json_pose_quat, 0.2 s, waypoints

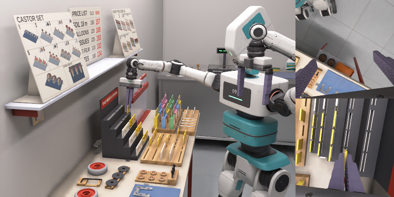R 528 -497 216, 16 7 -99, 78 -63 8, 4. L 330 300 444, 0 0 -100, 0 100 0, 128. Base. Camera 1277 1258 807, -43 -86 -27, -89 45 -1
{"right": {"position": [0.528, -0.497, 0.216], "rotation": [0.005, 0.898, 0.432, 0.086], "gripper": 0.004}, "left": {"position": [0.330, 0.300, 0.444], "rotation": [0.000, 0.000, 1.000, -0.001], "gripper": 0.128}, "base": [0.000, 0.000, 0.000]}

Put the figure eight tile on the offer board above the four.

{"right": {"position": [0.528, -0.491, 0.213], "rotation": [0.000, 0.898, 0.432, 0.086], "gripper": 0.000}, "left": {"position": [0.329, 0.300, 0.444]}, "base": [-0.001, 0.000, 0.000]}
